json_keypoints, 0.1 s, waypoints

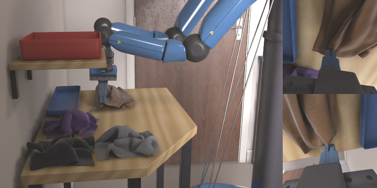R 610 -143 59, 6 0 -100, 100 0 6, 2. L 613 112 45, 4 0 -100, -100 0 -4, 1. Base. Camera 638 1354 402, -13 -96 -27, -99 13 0
{"right": {"points": [603.4, -143.4, 178.7, 599.2, -143.2, 58.2, 621.3, -143.2, 59.5]}, "left": {"points": [608.2, 111.6, 164.4, 603.0, 111.6, 44.1, 624.0, 111.5, 45.0]}, "base": [0.0, 0.0, 0.000]}

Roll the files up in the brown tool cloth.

{"right": {"points": [586.6, -143.3, 199.7, 589.9, -142.9, 79.3, 609.8, -142.9, 81.5]}, "left": {"points": [594.5, 111.3, 189.6, 595.2, 111.6, 69.2, 615.1, 111.5, 71.0]}, "base": [-0.7, 0.0, 0.000]}
